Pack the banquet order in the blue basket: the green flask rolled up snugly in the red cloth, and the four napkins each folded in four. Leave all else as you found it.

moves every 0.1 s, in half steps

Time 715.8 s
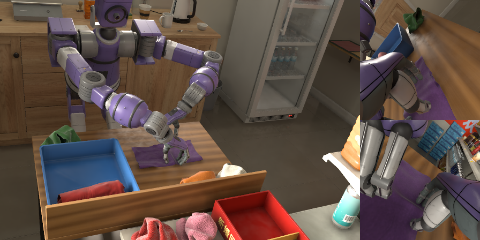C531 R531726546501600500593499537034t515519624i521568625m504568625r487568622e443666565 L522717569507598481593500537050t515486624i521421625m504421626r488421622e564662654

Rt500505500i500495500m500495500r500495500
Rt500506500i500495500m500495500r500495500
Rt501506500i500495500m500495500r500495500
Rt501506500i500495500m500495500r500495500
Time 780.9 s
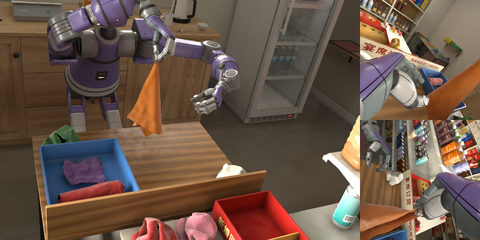C531 R502622550487591460596502473000t513543624i521551626m504549626r487547622e420612565 L543672572409534477476500597028t515475625i521432625m504432625r488431622e564658678

R511502478466514515500e520476526
R510504477467514514500
R510504477467512514500
R510504477467512514500
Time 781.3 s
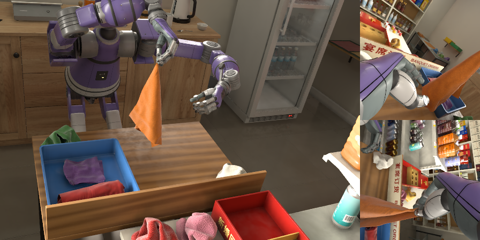C531 R504622544474577442593504464000t514543624i521551626m504549625r487547622e424609570 L543672572409534477476500597028t515475625i521432625m504432626r488431622e564658678

R510504477467514514500
R511506478467514514500
R511506475467512514500
R511506475467512514500
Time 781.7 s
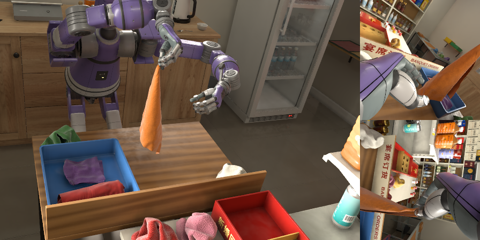C531 R506623539461559429589503454000t514543624i521551626m504548625r487547622e430608574 L543672572409534477476500597028t515475625i521432625m504432626r488431622e564658678

R511506475470512513500
R511506475467514514500e535518509
R510506477470512513500e534526503
R505506485482508508500e521518500
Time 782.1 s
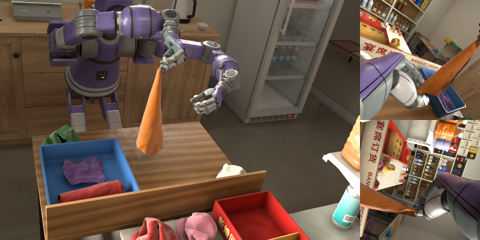C531 R507623534450539423584501446000t514543624i521551626m504548625r487547622e437610576 L543672572409534477476500597028t515475625i521432625m504432626r488431622e564658678

R502502494492502503500
hold
hold
hold
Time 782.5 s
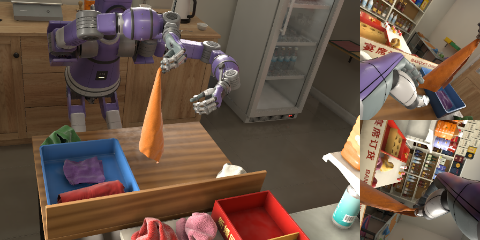C531 R507623533450537422584500446000t514543624i521551626m504548625r487547622e438611576 L543672572409534477476500597028t515475625i521432625m504432625r488431622e564658678

hold
hold
hold
hold
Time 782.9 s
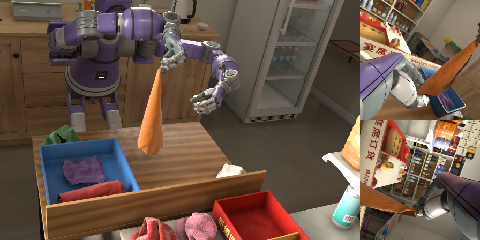C531 R507623533450537422584500446000t514543624i521551626m504548625r487547622e438611576 L543672572409534477476500597028t515475625i521432625m504432626r488431622e564658678

hold
hold
hold
hold
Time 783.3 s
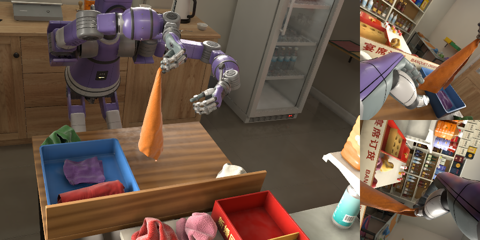C531 R507623533450537422584500446000t514543624i521551626m504548625r487547622e438611576 L543672572409534477476500597028t515475625i521432625m504432625r488431622e564658678

hold
hold
hold
hold
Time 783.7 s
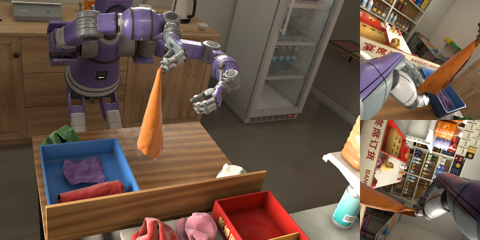C531 R507623533450537422584500446000t514543624i521551626m504548625r487547622e438611576 L543672572409534477476500597028t515475625i521432625m504432625r488431622e564658678

hold
hold
hold
hold
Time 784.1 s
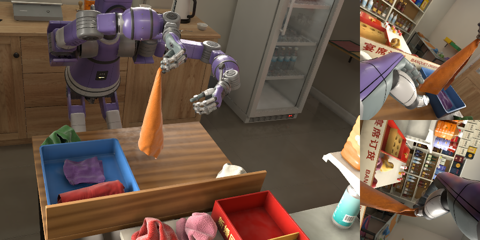C531 R507623533450537422584500446000t514543624i521551626m504548625r487547622e438611576 L543672572409534477476500597028t515475625i521432625m504432625r488431622e564658678

hold
hold
hold
hold
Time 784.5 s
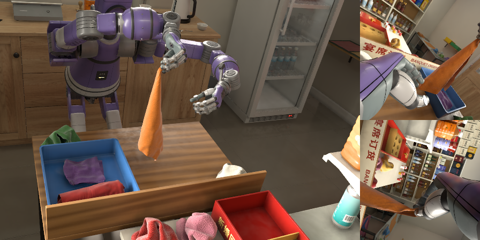C531 R507623533450537422584500446000t514543624i521551626m504548625r487547622e438611576 L543672572409534477476500597028t515475625i521432625m504432626r488431622e564658678

hold
hold
hold
hold
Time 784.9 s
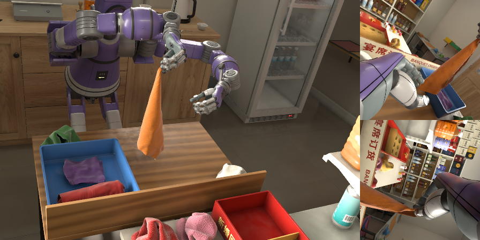C531 R507623533450537422584500446000t514543624i521551626m504548625r487547622e438611576 L543672572409534477476500597028t515475625i521432625m504432626r488431622e564658678

hold
hold
hold
hold
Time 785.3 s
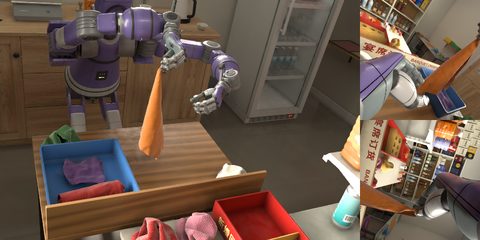C531 R507623533450537422584500446000t514543624i521551626m504548625r487547622e438611576 L543672572409534477476500597028t515475625i521432625m504432626r488431622e564658678

hold
hold
hold
hold
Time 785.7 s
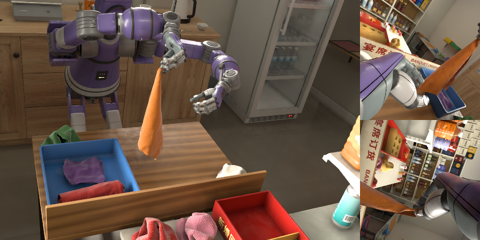C531 R507623533450537422584500446000t514543624i521551626m504548625r487547622e438611576 L543672572409534477476500597028t515475625i521432625m504432625r488431622e564658678

hold
hold
hold
hold
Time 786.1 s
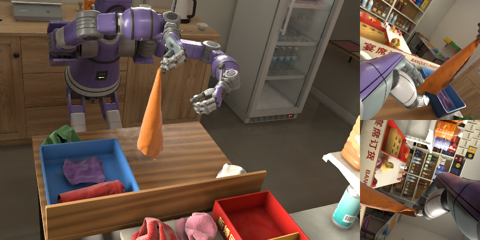C531 R507623533450537422584500446000t514543624i521551626m504548625r487547622e438611576 L543672572409534477476500597028t515475625i521432625m504432625r488431622e564658678

hold
hold
hold
hold
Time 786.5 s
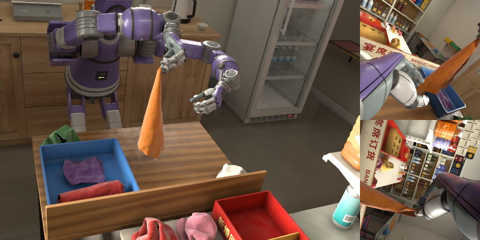C531 R507623533450537422584500446000t514543624i521551626m504548625r487547622e438611576 L543672572409534477476500597028t515475625i521432625m504432625r488431622e564658678

hold
hold
hold
hold
hold
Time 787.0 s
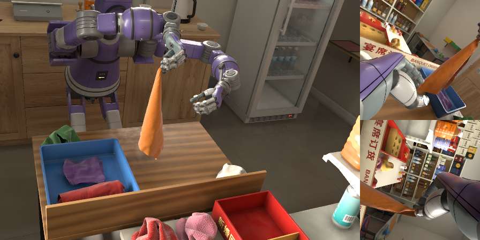C531 R507623533450537422584500446000t514543624i521551626m504548625r487547622e438611576 L543672572409534477476500597028t515475625i521432625m504432626r488431622e564658678

hold
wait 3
Le499506502
Le498516499
hold
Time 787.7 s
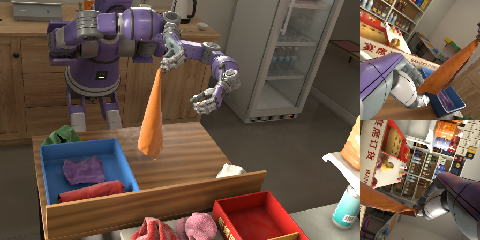C531 R507623533450537422584500446000t514543624i521551626m504548625r487547622e438611576 L543672572409534477476500597028t515475625i521432625m504432625r488431622e564659678

Le498520499
Le497526500
hold
Le497524497
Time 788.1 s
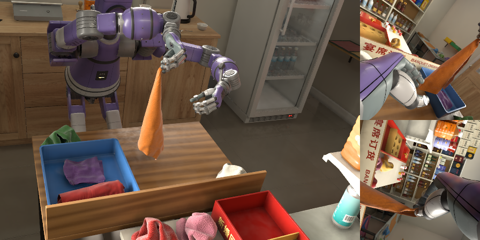C531 R507623533450537422584500446000t514543624i521551626m504548625r487547622e438611576 L543672572409534477476500597028t515475625i521432625m504432626r488431622e564663678

Le495536496
Le495538493
L498498499e494536492
Le492542488
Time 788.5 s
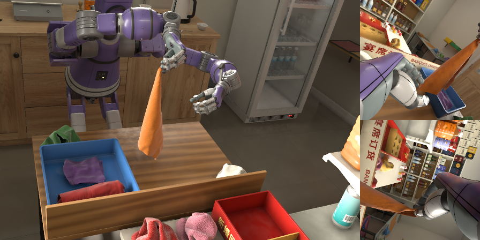C531 R507623533450537422584500446000t514543624i521551626m504548625r487547622e438611576 L543672572409534477476500597028t515475625i521432625m504432626r488431622e563670677

Le489550485
Le487552481
Le484556478
L497500500t500499500i500501500m500501500r500501500e481558473
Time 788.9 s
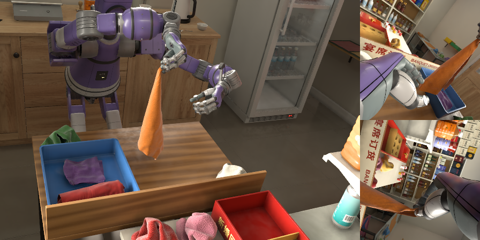C531 R507623533450537422584500446000t514543624i521551626m504548625r487547622e438611576 L543672572409534477475500597028t515475625i521432625m504432625r488431622e560681674

L475504492499492502500e479552487
L448508481499484504500e484534510
L432510475499480504500
L433510476497478503500
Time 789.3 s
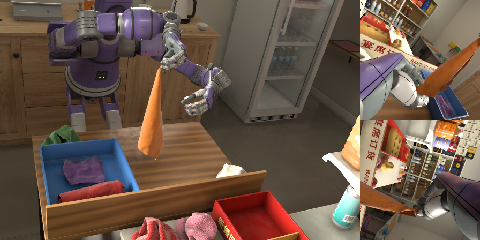C531 R507623533450537422584500446000t514543624i521551626m504548625r487547622e438611576 L533673567411532467465500594026t515474625i521432625m504432625r488432622e557688674

L435510478497476503500
L439510479496478505500
L440510480498478506500
L443508480498478506500
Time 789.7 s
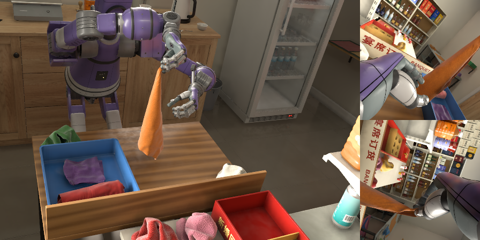C531 R507623533450537422584500446000t514543624i521551626m504548625r487547622e438611576 L521675563417529452450501587026t515474625i521432625m504432625r488432622e557687677

L446508483497478503500
L451508484497478503500
L453508483496478505500
L459508483496476505500
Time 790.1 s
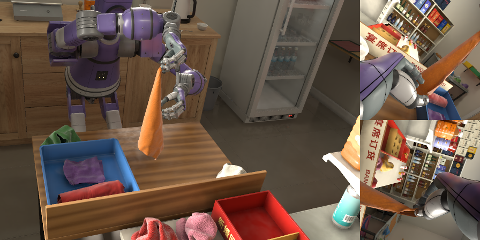C531 R507623533450537422584500446000t514543624i521551626m504548625r487547622e438611576 L512677559423526441439501579026t515474625i521432625m504432625r488432622e553696673

L463508484499476504500
L466506487499478504500
L469506487497482503500
L474506488499488502500
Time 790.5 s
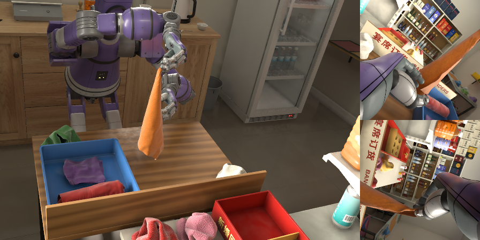C531 R507623533450537422584500446000t514543624i521551626m504548625r487547622e438611576 L504678555433523429427500568026t515474625i521432625m504432625r488432622e541711665

L478506486
L480506483
L483506480
L484506481
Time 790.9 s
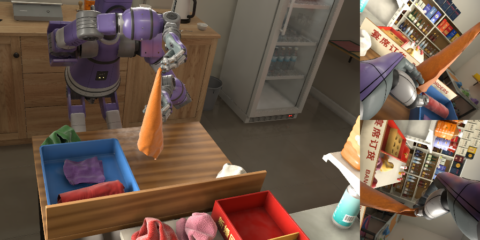C531 R507623533450537422584500446000t514543624i521551626m504548625r487547622e438611576 L500679552434523428426500567026t515474625i521432625m504432625r488432622e536715659

L487506481
L489506480
L494504479
L496504480
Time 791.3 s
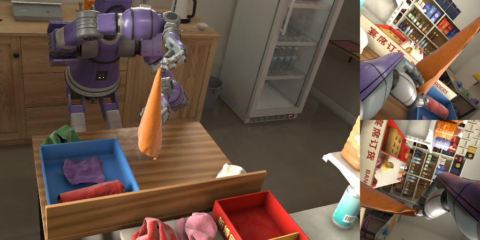C531 R507623533450537422584500446000t514543624i521551626m504548625r487547622e438611576 L498680548434523428426500568026t515474625i521432625m504432625r488432622e534716655

hold
hold
L500500500
hold
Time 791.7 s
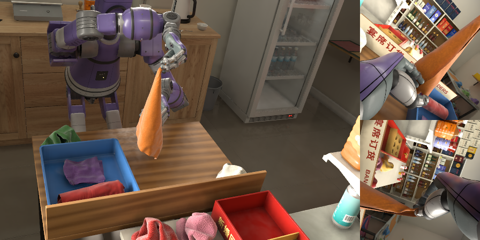C531 R507623533450537422584500446000t514543624i521551626m504548625r487547622e438611576 L498680547434523428426500568026t515474625i521432625m504432625r488432622e533716654

hold
hold
hold
hold
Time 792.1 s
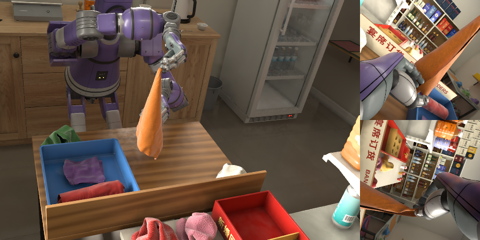C531 R507623533450537422584500446000t514543624i521551626m504548625r487547622e438611576 L498680547434523428426500568026t515474625i521432625m504432625r488432622e533717654

hold
hold
hold
hold
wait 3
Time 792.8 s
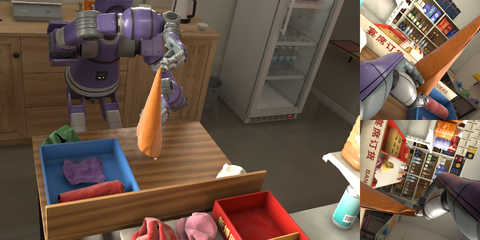C531 R507623533450537422584500446000t514543624i521551626m504548625r487547622e438611576 L498680547434523428426500568026t515474625i521432625m504432625r488432622e533717654

L505498504
L509496511
L511496515
L509498514
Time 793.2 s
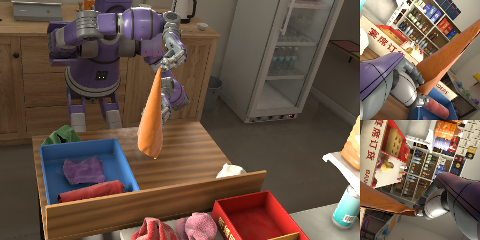C531 R507623533450537422584500446000t514543624i521551626m504548625r487547622e438611576 L500680549434523428426500567026t515474625i521432625m504432625r488432622e534716656

L509496514
L509496514
L509496514e514490517
L508498512e512490516
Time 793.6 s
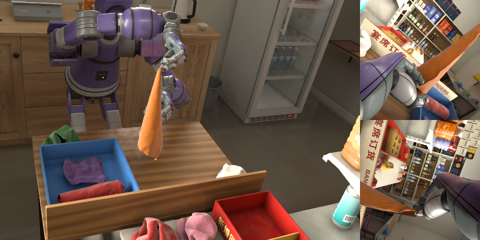C531 R507623533450537422584500446000t514543624i521551626m504548625r487547622e438611576 L502679552434523428426500567026t515474625i521432625m504432625r488432622e536715659

L506498508
hold
L500498500
hold
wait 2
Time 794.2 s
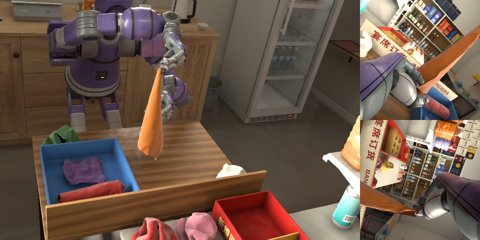C531 R507623533450537422584500446000t514543624i521551626m504548625r487547622e438611576 L502679552434523428426500567026t515474625i521432625m504432625r488432622e537714660

hold
hold
hold
hold
hold
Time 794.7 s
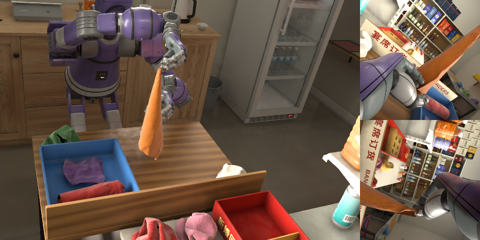C531 R507623533450537422584500446000t514543624i521551626m504548625r487547622e438611576 L502679552434523428426500568026t515474625i521432625m504432625r488432622e537714660

L504500495
L505502491
L505502488
L502502489
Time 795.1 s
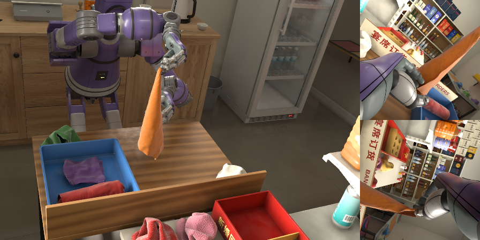C531 R507623533450537422584500446000t514543624i521551626m504548625r487547622e438611576 L503679551434523428426500568026t515474625i521432625m504432625r488432622e537714659

L499502492
L497502492
L492502491
L489502488
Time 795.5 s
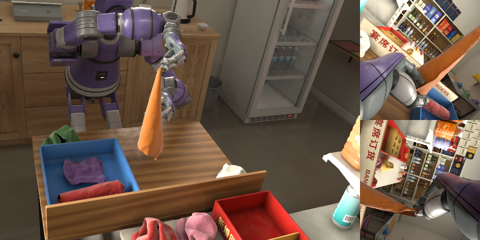C531 R507623533450537422584500446000t514543624i521551626m504548625r487547622e438611576 L502679549434523428426500568026t515474625i521432625m504432625r488432622e537714657

L486504488
L487502491
L490502496
hold
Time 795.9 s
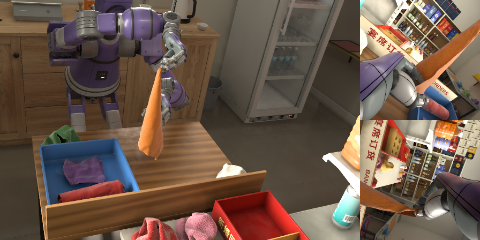C531 R507623533450537422584500446000t514543624i521551626m504548625r487547622e438611576 L500680547434523428426500568026t515474625i521432625m504432625r488432622e534715654

hold
hold
L498500496t500494500i500504500m500505500r500505500
L495502493
Lt500495500i500505500m500506500r500506500
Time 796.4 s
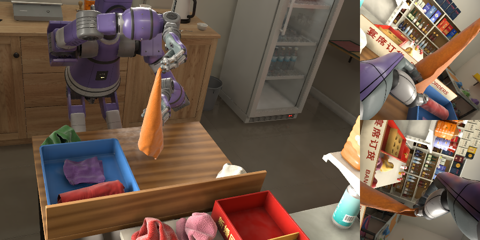C531 R507623533450537422584500446000t514543624i521551626m504548625r487547622e438611576 L499680546434523428426500568019t515470625i521435625m504436626r488436622e534716654

Lt500495500i500505500m500506500r500506500
Lt500495500i500505500m500506500r500506500
Lt500495500i500505500m500506500r500506500
Lt500495500i500505500m500506500r500506500
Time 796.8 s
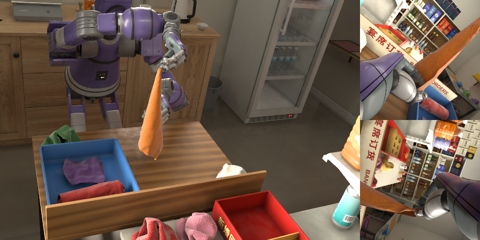C531 R507623533450537422584500446000t514543624i521551626m504548625r487547622e438611576 L499680546434523428426500568007t515464625i521441625m504443626r488443622e534716654

Lt500495500i500505500m500506500r500506500
Lt500495500i500505500
Lt500494500i500505500m500506500r500506499
Lt500494499i500506499
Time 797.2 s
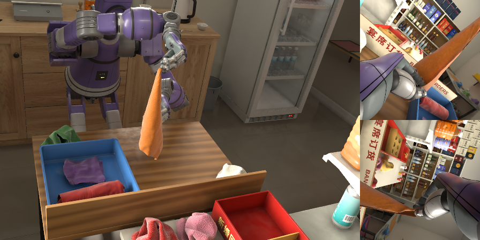C531 R507623533450537422584500446000t514543624i521551626m504548625r487547622e438611576 L499680546434523428426500568000t515460625i521446626m504449626r488450622e534716654

Lt500493499i500507498m500504499
Lt500493497i500505498
Lt501486495i499508497m501505497
Lt501480492i498512495m501507496
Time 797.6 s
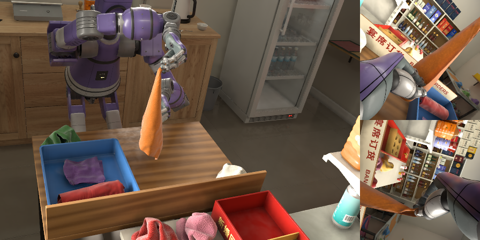C531 R507623533450537422584500446000t514543624i521551626m504548625r487547622e438611576 L499680546434523428426500568000t515459625i521447626m504452626r488453621e534716654

Lt502479492i499512495
Lt502479492
hold
hold
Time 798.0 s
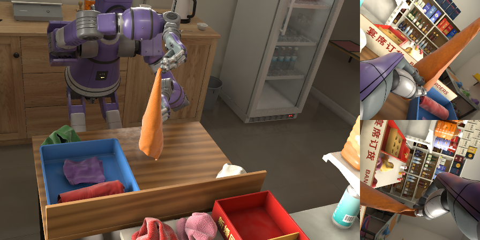C531 R507623533450537422584500446000t514543624i521551626m504548625r487547622e438611576 L499680546434523428426500568000t516458625i523447626m504453625r488453621e534716654

hold
hold
hold
hold
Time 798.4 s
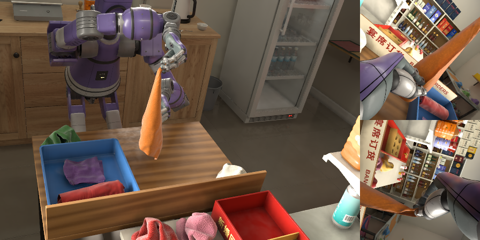C531 R507623533450537422584500446000t514543624i521551626m504548625r487547622e438611576 L499680546434523428426500568000t516458625i523447626m504453625r488453621e534716654

hold
hold
hold
hold
hold
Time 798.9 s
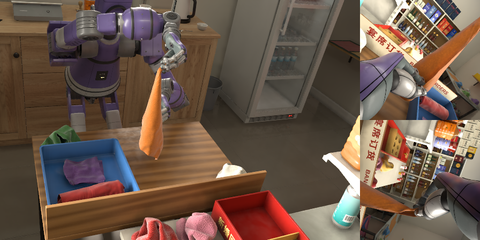C531 R507623533450537422584500446000t514543624i521551626m504548625r487547622e438611576 L499680546434523428426500568000t516458625i523447626m504453625r488453621e534716654

hold
hold
hold
R498502499507506492500 L515496510503504497500
R497504497513512488500 L531492519505508494500
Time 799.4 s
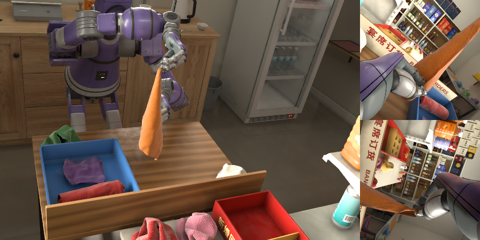C531 R507623533450539423583499445000t514543624i521551626m504548625r487547622e438611576 L500680547434524429427500568000t516458625i523447626m504453625r488453621e535715654

R497504497517514486500 L540488524508510491500
R497504500516512485500 L536490523508512491500
R494504498516514485500 L534490522508512491500e556444533
R494506498516514485500 L535490520508510491500e551442533
